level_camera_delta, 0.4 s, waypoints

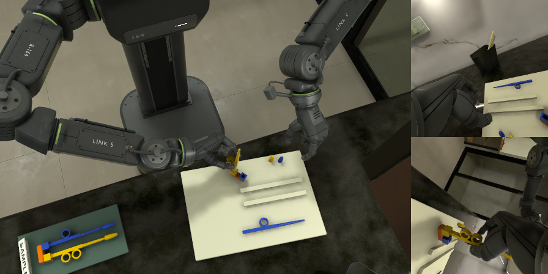R 70 801 294, 79 46 -40, 47 -4 88, 10, tips 13 24 104, 13 55 106, 6 37 59, -8 35 52, -18 33 48. L 212 757 307, -18 96 -23, -59 8 80, 24, tips 13 -14 104, 13 -65 105, 5 -36 62, -8 -33 55, -18 -33 50. Base. Camera 898, 0 91 40, 100 0 0

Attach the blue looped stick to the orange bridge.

R492499504500500500501t500500500i500500500m499500502r500499503l500500502 L496504490500504502499t500499500i500499500m500500500r500500501l500500500 B500500500
